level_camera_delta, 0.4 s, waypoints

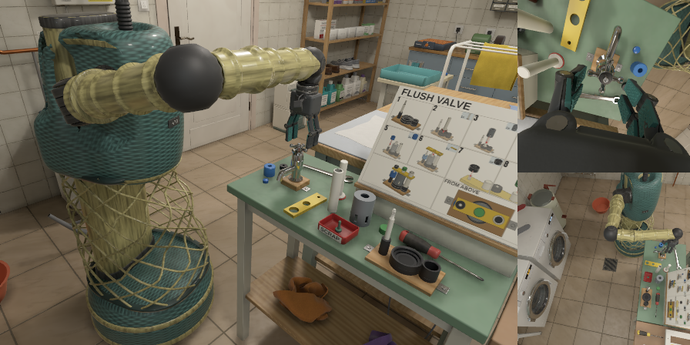R 149 425 998, 0 100 0, -74 0 67, 66. Camera 587, 2 48 88, 100 -3 0

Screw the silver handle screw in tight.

R500500500500500500460
